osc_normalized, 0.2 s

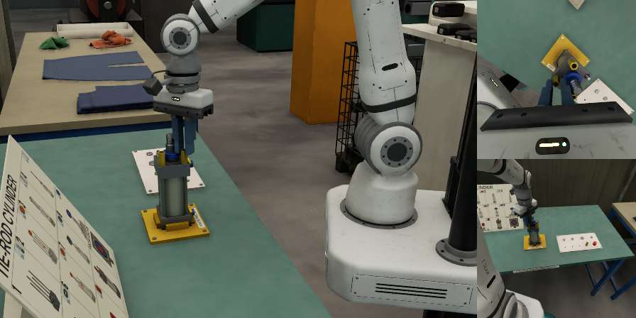R 468 86 187, 0 1 -100, 94 -33 -1, 14. Base. Camera 229 1040 573, 12 -91 -39, -99 -14 1

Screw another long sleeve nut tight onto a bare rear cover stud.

[0.002, 0.001, -0.001, 0.004, -0.011, -0.228, 0.89, 0.000, 0.000, 0.000]
